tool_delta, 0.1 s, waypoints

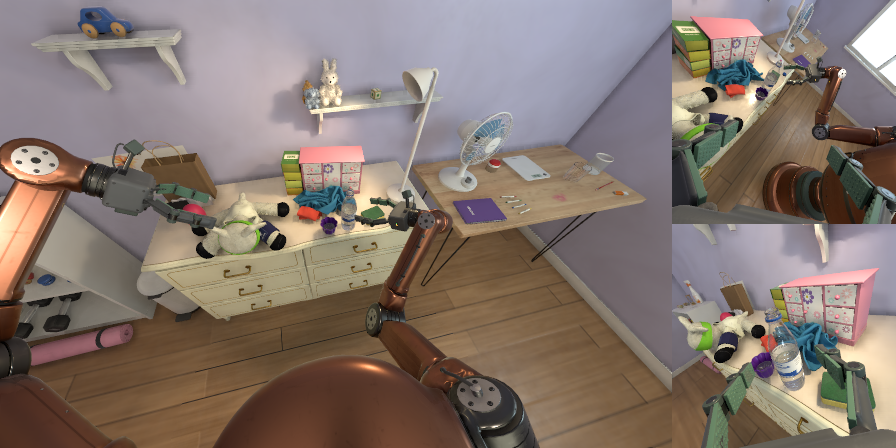R 118 635 594, -75 37 55, 59 0 81, 102. L -308 406 377, 72 66 23, 51 -28 -81, 138. Camera 790, 0 77 63, 100 0 0

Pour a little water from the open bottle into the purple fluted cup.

R514499442501500499500 L500500500500500500500
